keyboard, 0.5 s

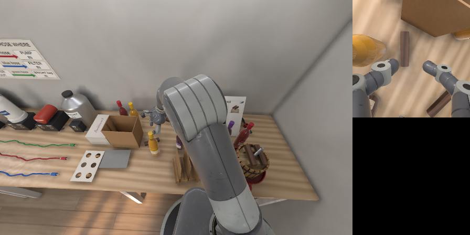R -149 666 483, -37 93 -1, -33 -12 94, 38, tips 0 -32 175, 30 125 157, 0 29 178, -30 125 157. Base. Camera 840, 0 76 65, 100 0 0

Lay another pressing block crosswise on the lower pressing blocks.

> f90
